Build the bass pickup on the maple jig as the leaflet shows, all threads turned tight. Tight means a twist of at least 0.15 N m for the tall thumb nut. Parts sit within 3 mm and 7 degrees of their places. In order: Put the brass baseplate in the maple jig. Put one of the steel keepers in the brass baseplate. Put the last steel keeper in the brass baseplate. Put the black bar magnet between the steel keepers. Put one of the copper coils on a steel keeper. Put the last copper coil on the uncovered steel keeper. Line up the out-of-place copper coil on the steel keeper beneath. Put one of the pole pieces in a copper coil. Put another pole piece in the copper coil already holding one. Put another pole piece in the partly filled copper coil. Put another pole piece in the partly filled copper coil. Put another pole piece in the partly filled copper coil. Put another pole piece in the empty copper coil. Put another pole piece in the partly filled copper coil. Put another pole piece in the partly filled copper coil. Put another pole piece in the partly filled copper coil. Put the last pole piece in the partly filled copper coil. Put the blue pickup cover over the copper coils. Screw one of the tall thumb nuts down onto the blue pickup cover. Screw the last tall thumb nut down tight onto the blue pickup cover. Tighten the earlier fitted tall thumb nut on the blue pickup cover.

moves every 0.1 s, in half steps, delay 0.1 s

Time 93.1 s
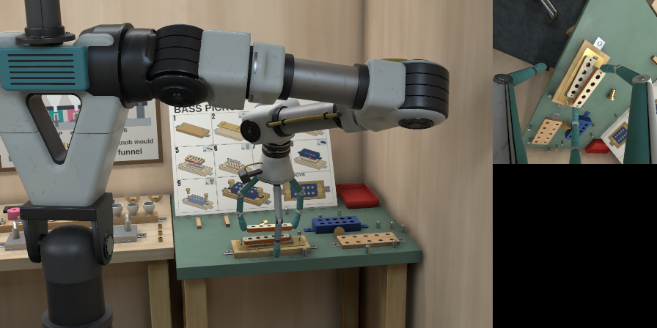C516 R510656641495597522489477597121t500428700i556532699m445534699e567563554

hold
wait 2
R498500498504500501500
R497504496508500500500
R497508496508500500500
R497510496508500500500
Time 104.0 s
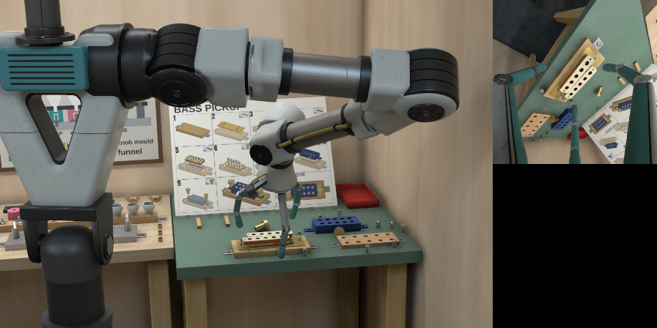C516 R510654643492591541464459584128t500428700i560535699m440535700e568558545

R493488507494426467500
R494488509492424469500
R494490509492424469500
R492492510492422469500
R491494508492422471500
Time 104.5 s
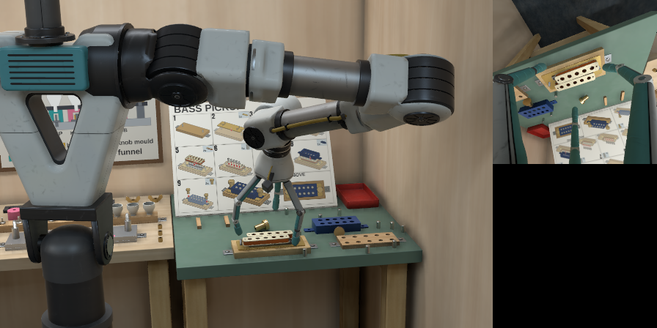C516 R509652644494594533420476554128t500428700i560535699m440535700e567561551

R491494508493420473500
R494494509493420473500e499500529
R494494509493418475500e498500531
R494494509493418475500
R493494507492418477500
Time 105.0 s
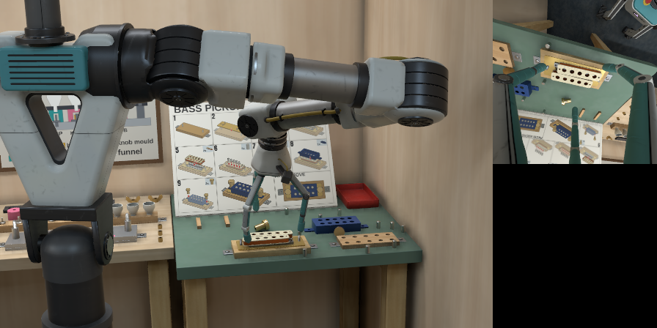C516 R508652646495597525400494503128t500428700i560535699m440535700e567562557

R493496507492418477500
R493496507490420479500
R493496507491422483500
R493496507491424485500
R493496507491426485500
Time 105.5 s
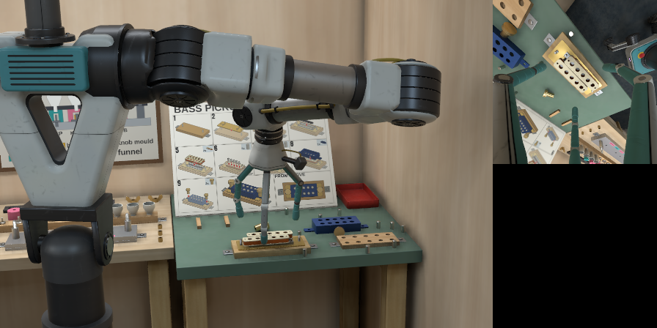C516 R508651647497599516414505450128t500428700i560535699m440535700e565564564

R493496507492426487500
R493498507492428487500
R495496507492432489500
R495496507492434491500
R495496507493438493500
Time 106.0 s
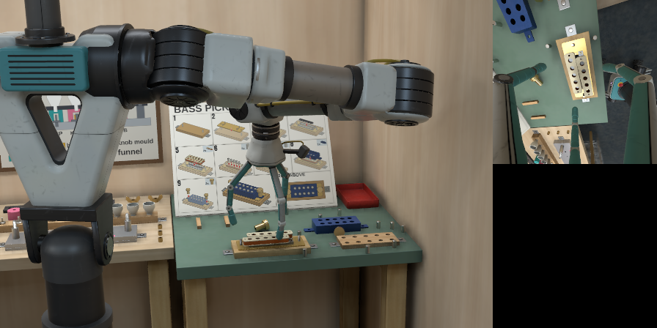C516 R507651648498600509448507415128t500428700i560535699m440535700e564566570

R495498505493440493500
R493498505493442495500
R495498505493444495500
R495498505493448495500
R495498505493450497500
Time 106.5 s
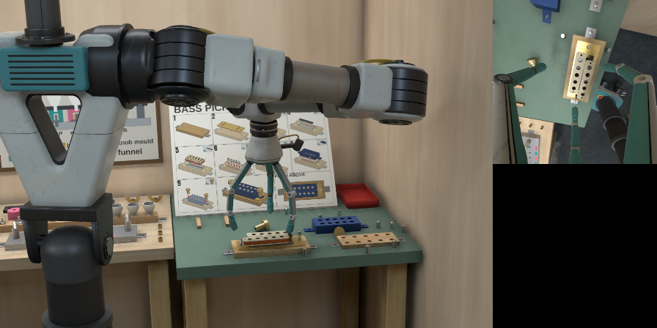C516 R507651649499600503487503401128t500428700i560535699m440535700e562566575

R494498503493456497500
R496500503496464499500e498492511
R496500501
R498498500498488500500
R498498498
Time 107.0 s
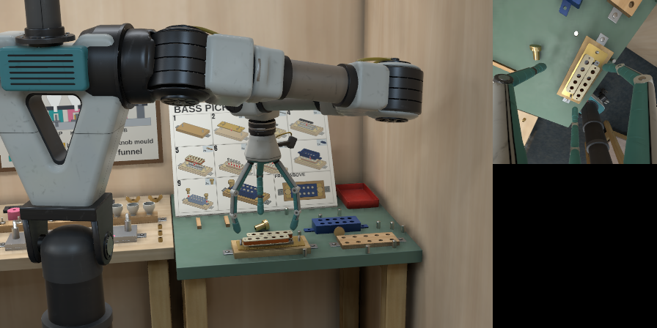C516 R506652650500600500510500400128t500428700i560535699m440535700e562566578

hold
R498498498
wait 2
R498512498502500498500
R498528498
R498536498
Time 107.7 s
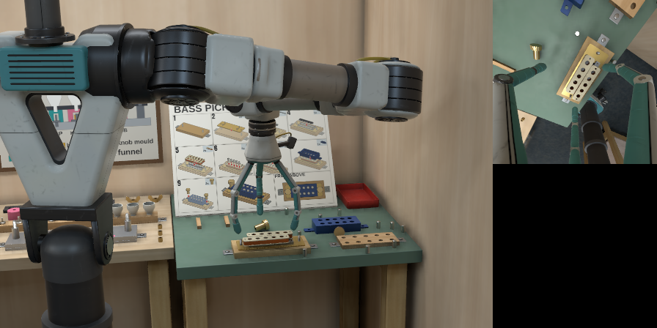C516 R506653650500600500510500401128t500428700i560535699m440535700e561566578

R498532498
R498520498
hold
hold
hold
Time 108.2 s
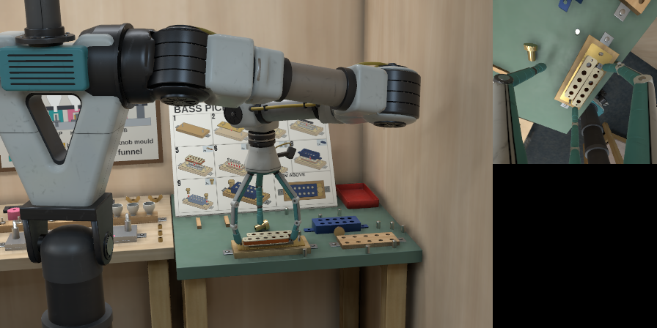C516 R506658650500600500510500401128t500428700i560535699m440535700e561568579

hold
Ri492495500m507495500
hold
Rm507496500
Ri493496500m508497500
Ri489494500m511497500
Ri487494500m513496500
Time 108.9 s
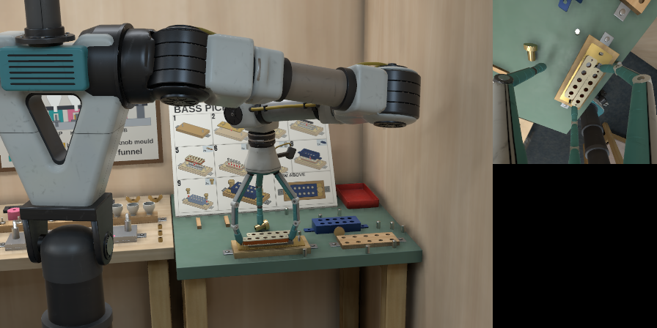C516 R506658650500600500510500401120t500428700i556531699m444531699e561568579

Ri486495500m515496500
Ri486497500m515497500
Ri485498500m516498500
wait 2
R499492496
R499486494
R501480494
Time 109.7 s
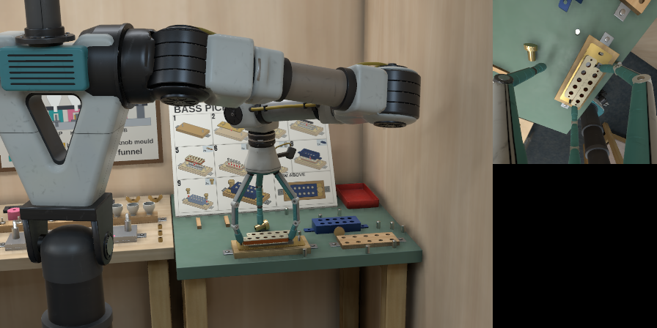C516 R506658650500600500510500401120t500428700i556531699m445531699e561568578

R503476495
R510478498500502498500
R517482503500504498500
R517488503
hold
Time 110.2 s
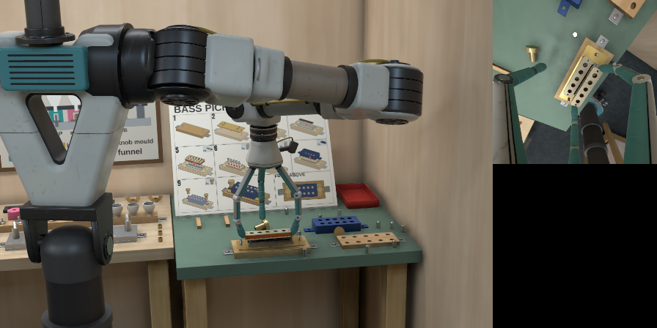C516 R508654650501600500509500400120t500428700i556531699m445531699e562566577

hold
R498496498
hold
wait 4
R498502498
R496508499502500502500
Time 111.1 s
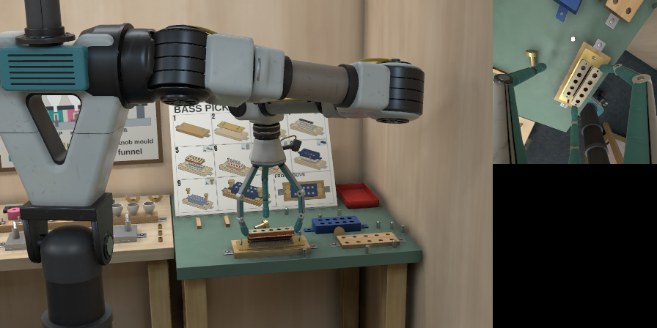C516 R509654650501600500508500400120t500428700i556531699m445531699e562566577

R498512498
R497512496
R497512496
R497510496
R498506498
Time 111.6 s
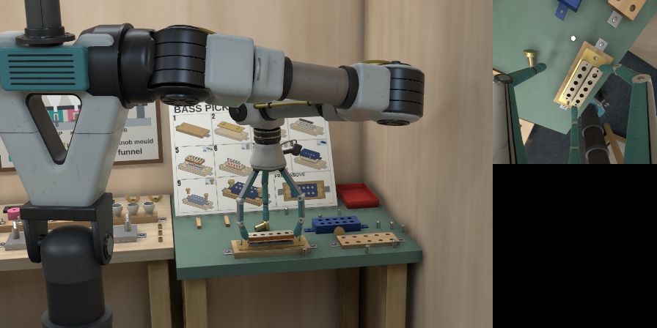C516 R509657650500600501508501400120t500428700i556531699m445531699e562567576

R498502498
hold
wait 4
R498500498
R498502498
hold
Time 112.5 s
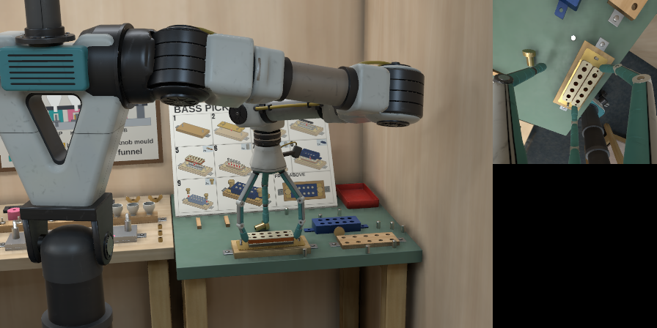C516 R509658650500600501508501400120t500428700i556531699m445531699e562567576

hold
hold
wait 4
Ri507504500m493504500
Ri508505500m492505500
Ri510506499m490506499
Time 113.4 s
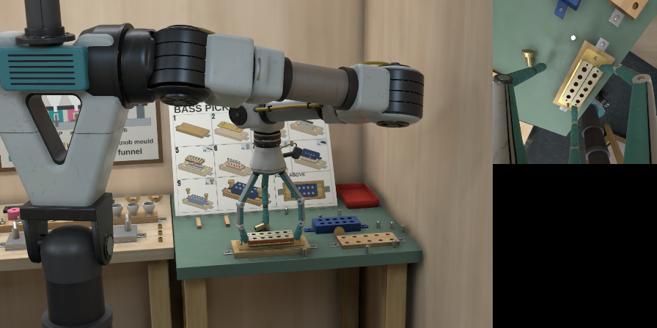C516 R509658650500600501508501400123t500428700i558532699m442532700e562568576

R498498498i503502499m497502499
Ri498499500m502499500
Ri496498501m504498501
Ri497499501
hold
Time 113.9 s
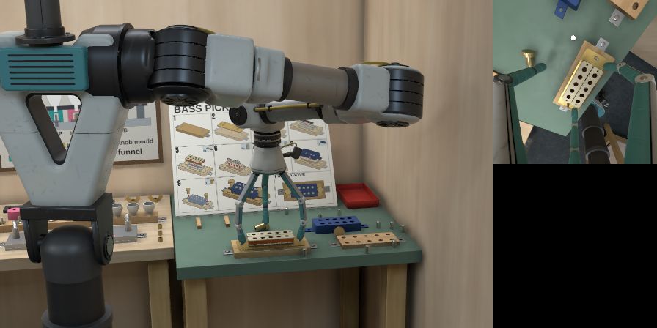C516 R509658650500600501508501400128t500428700i561534699m439535700e562568576

hold
R498482498
R498466498
R498456498
R497456496
R497470496
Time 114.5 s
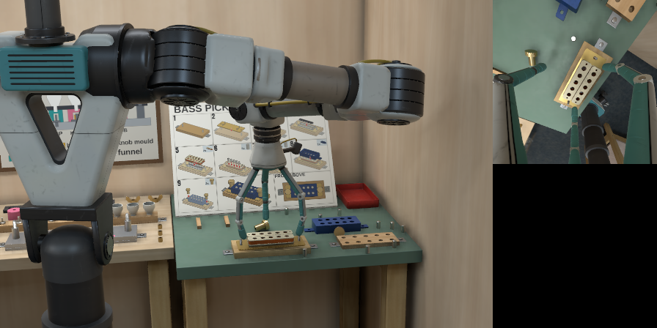C516 R509654650500600501508501400128t500428700i561535699m440534700e562566576

R498482498
R498492498
hold
hold
Rt500502500i497499500m502499500
Rt500508500i492496500m507497500
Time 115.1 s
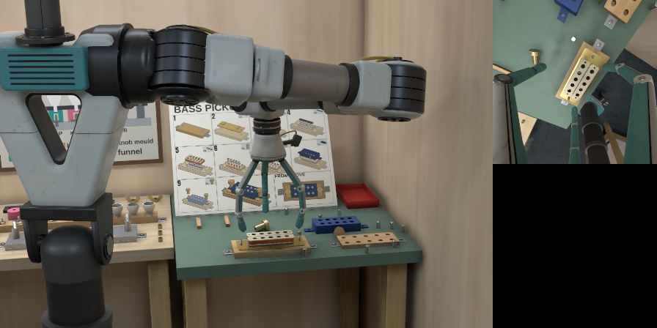C516 R509651650500600501508501400128t500428700i561535699m440534700e562565576

Rt500512500i489494500m510495500
Rt500511500i489494500m510494500
Rt500512500i489494500m510494500
Rt500512500i489494500m510494500
Rt500512500i490494500m510494500
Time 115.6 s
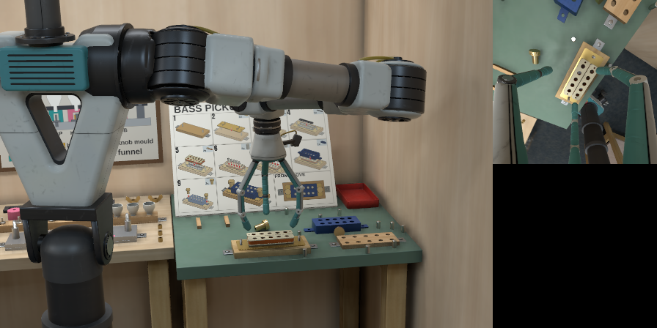C516 R509651650500600501508501400093t500446700i545526699m454527700e562565576

Rt500512500i490494500m510494500
Rt500512500i490494500m510494500
Rt500512500i490494500m511494500
Rt500512500i490494500m511494500
Rt500512500i490494500m511494500
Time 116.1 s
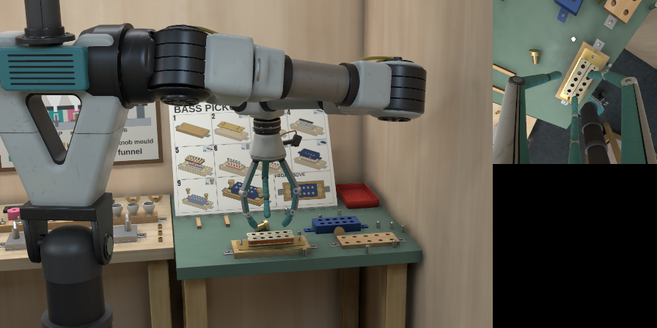C516 R509651650500600501508501400055t500466700i529517699m470517700e562565576

Rt500513500i490494500m511494500
Rt500513500i490494500m511494500
Rt500504499i496498499m504497499
Rt500507498i490495497m510494497
Rt500502500i498499500m503498500
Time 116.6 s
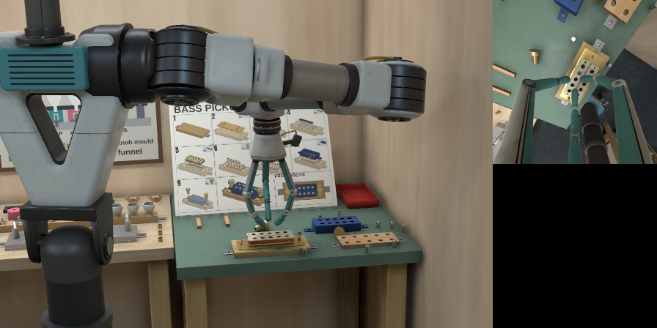C516 R509651650500600501508501400023t500482699i515509699m484509699e562565576

Rt500504499i497498499m504498499
Rt500499501i502501502m498501502
hold
Rm498501501
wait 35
R500496500
R507486507
R521476516
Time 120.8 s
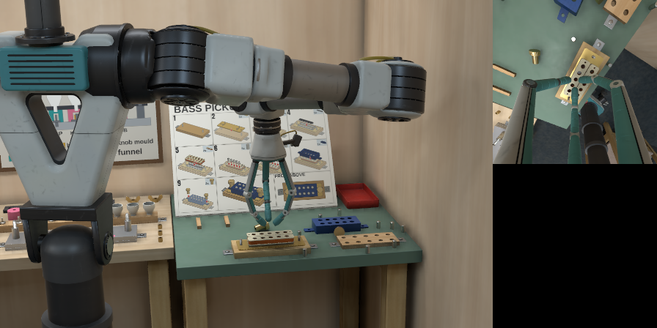C516 R510651650500600501508501400018t500485699i513508700m487508700e562565576

R543476533500498500500
R562482547
R574496555498496500500
R574510555
R559526544498496498500
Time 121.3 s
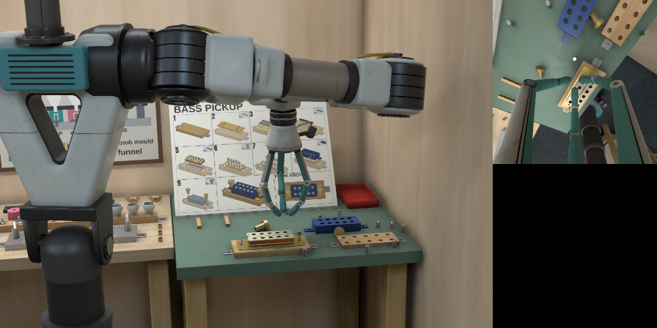C516 R521649659500600500510500401018t500485699i513508700m487508700e562564578

R542538531
R521542516
R509538506
R502526500
R500514498502500500500
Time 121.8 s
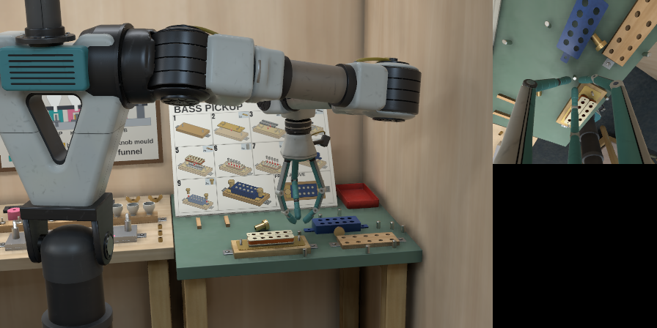C516 R527657663500600499511499401018t500485699i513508700m487508700e561567580

hold
R498498498
hold
hold
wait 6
R496512501
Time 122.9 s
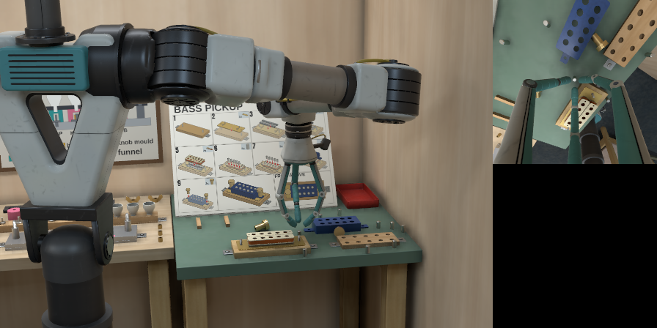C516 R527657663500600500511500401018t500485699i513508700m487508700e561567579

R496526501500498500500e497504507
R496534501
R496530501
R496518499
hold
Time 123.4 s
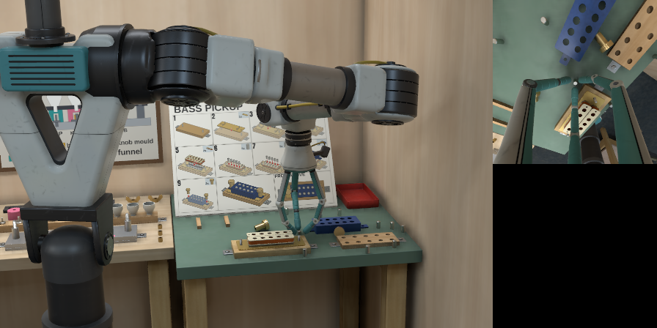C516 R527662664500600500512500401018t500485699i513508700m487508700e560568581

hold
hold
hold
Rt500505500i495497500m504498500
hold
Rt500505500m504498500
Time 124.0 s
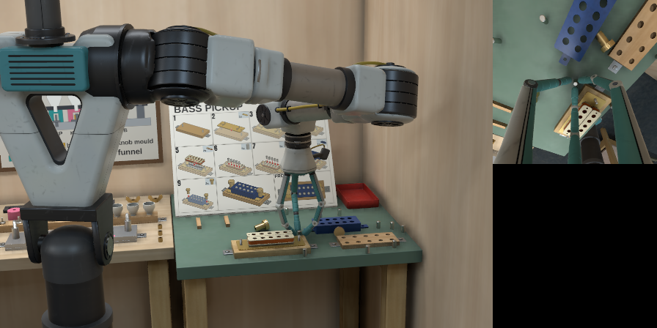C516 R527663664500600500512500401010t500489699i510506700m489506700e560568581

Rt500503499i496498498m504498498
Rt500507497i491495496m509495496
hold
hold
hold
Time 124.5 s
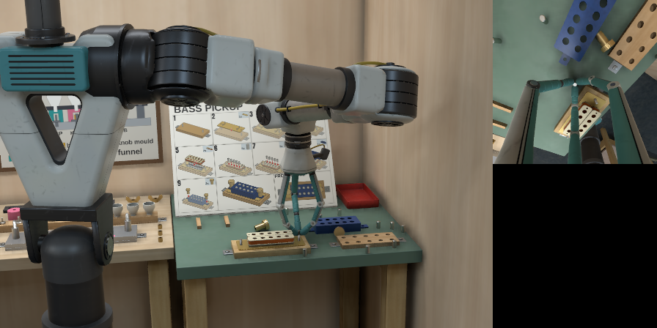C516 R527663664500600500512500401005t500492698i507505699m491505699e560568581

hold
Rt500504499
hold
hold
R498480498t500509497i488492495m512493495
R497460496t500512496i485490494m516491494
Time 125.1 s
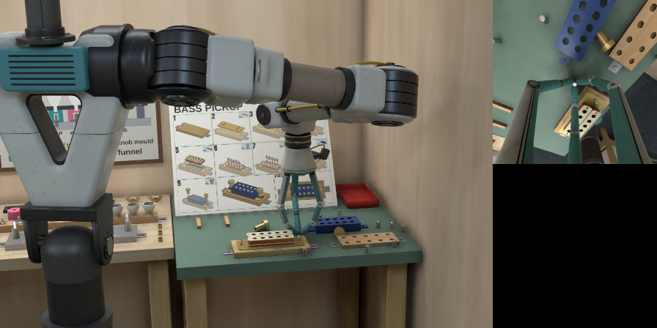C516 R527663664500600500512500401005t500491699i507504699m492505698e560568581

R488436490i485490493
R474422479
R449428459
R428444440
R411468425498500500500
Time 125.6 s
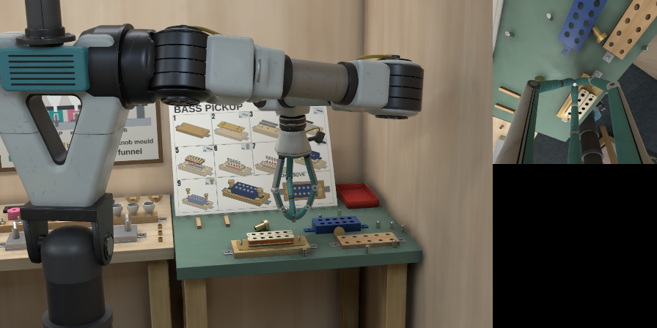C516 R521650659500600501512501401004t500492699i507504699m492504699e562564577

R406484420
R410496423
R420504432
R437512449
R455520464
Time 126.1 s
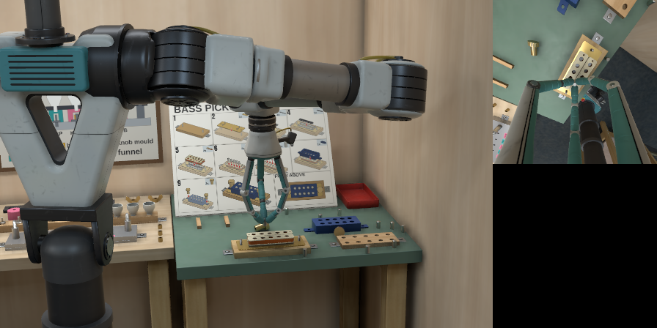C516 R503650644500600500512500401004t500492699i507504699m492504699e563565575

R474516480
hold
hold
hold
hold
hold
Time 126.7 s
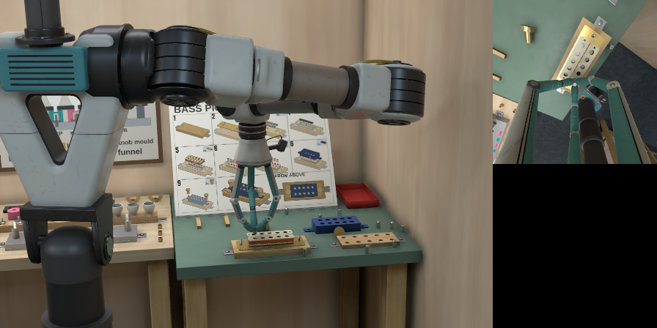C516 R501652642500600500512500401004t500492699i507504699m492504699e562567576

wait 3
R498504498
R497510496
R497516496502500498500
R497516496
R498514498
R498512498
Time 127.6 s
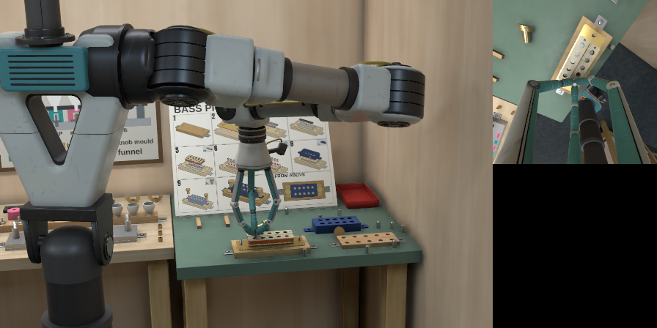C516 R501655642501600500512500401004t500492699i507504699m492504699e562568576

hold
hold
hold
hold
R498498498500500500500
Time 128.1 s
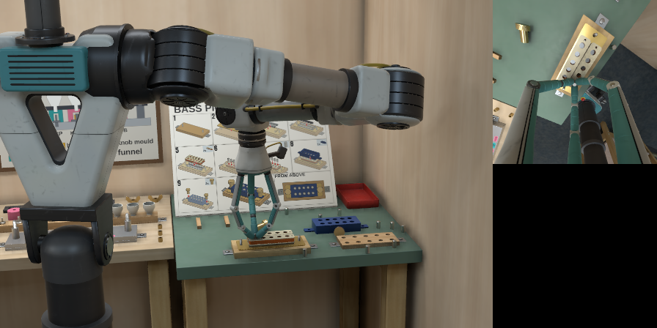C516 R501656642501600500512500401004t500492699i507504698m492504699e562568576

Ri486491494m517492493
hold
hold
Rt500506498i493495497m508496497
Rt500499500i499500500m500499500
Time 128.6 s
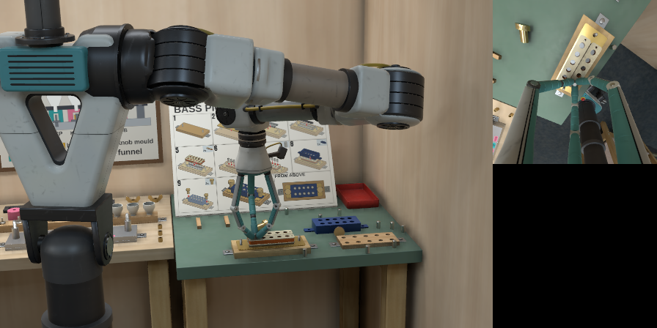C516 R501656642501600500512500401004t500492699i507504699m492504699e562568576

Ri501500500m499500500
Rt500498500i501501500m499501500
Rt500498500i502501500m499501500
Rt500497500m498501500
Rt500498500i502501500m498501500
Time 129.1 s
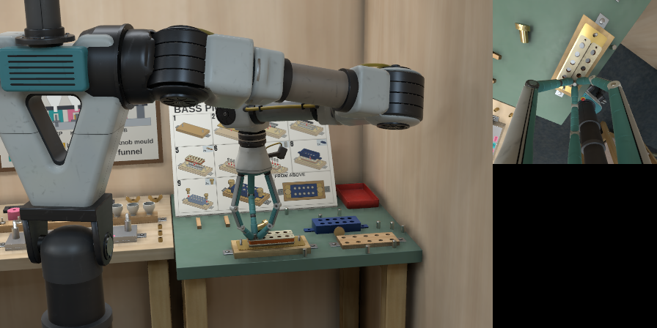C516 R501656642501600500512500401011t500488699i510506699m490506699e562568576

Rt500498500i503501500m498501500
Ri503501500m498501500
Rt500498500i502501500
Rm499501500
Rt500499501
hold
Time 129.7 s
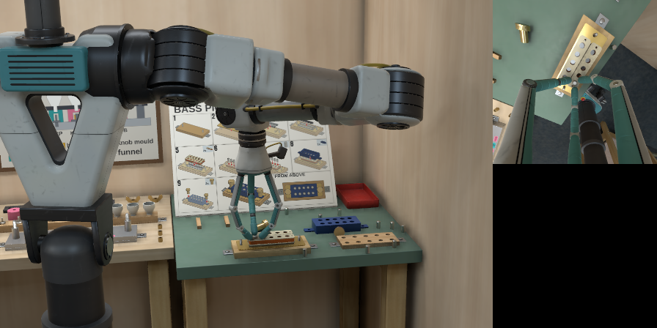C516 R501656642501600500512500401017t500485700i513507699m487507699e562568576

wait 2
R498478498
R502460498
R524442498
R552440494e519458458
R586452492e523450439
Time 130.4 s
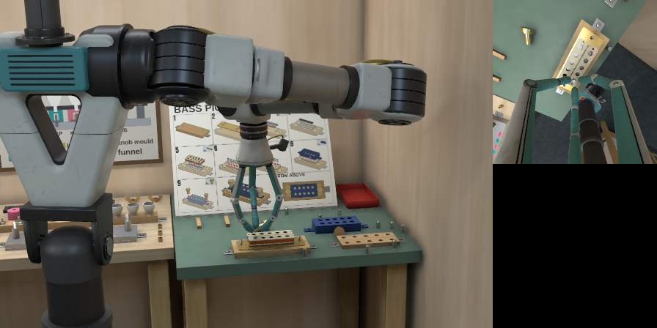C516 R504649642501600500512500401017t500485700i513507699m487508699e563565573

R612470491
R628486490
R634494489
R637496491
R639496490500500500500
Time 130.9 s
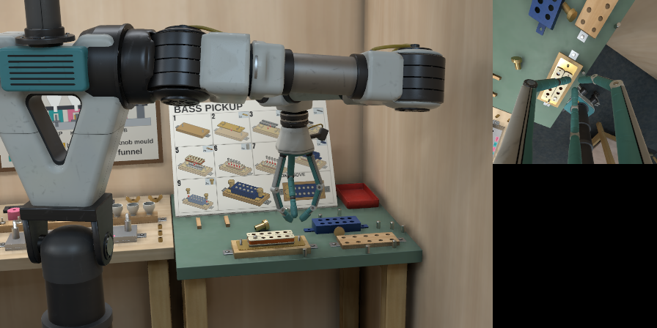C516 R532646640500600500512500401017t500485700i513507699m487508699e567557559

R637496491
R634500489
R622508489
R606520490
R580534493
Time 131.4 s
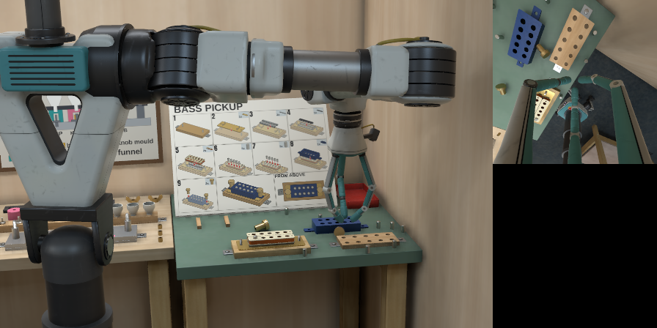C516 R557648639500600500512500401017t500485700i513507699m487508699e568554550

R556544496
R530548496
R512544498
R502530498
hold
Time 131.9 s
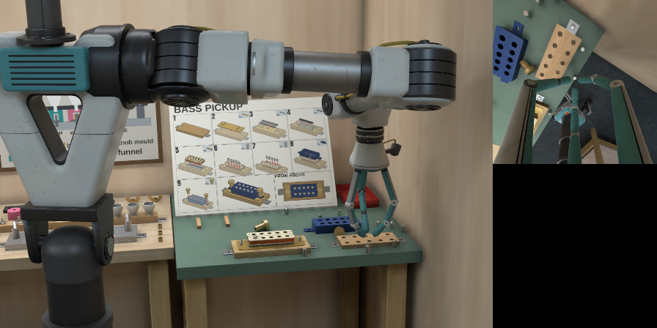C516 R563656638500600500512500401017t500485700i513507699m487508699e568555551

hold
R498498498
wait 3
R498512498
R498526498
R496534499
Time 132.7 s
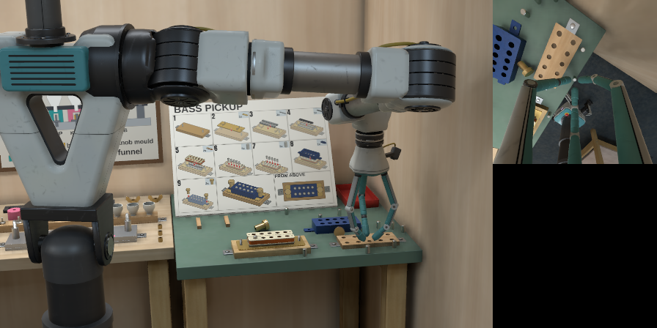C516 R563658638500600500512500401017t500485700i513507699m487508699e568556551

R498530498
R498520498
R498508498500500500500
hold
hold
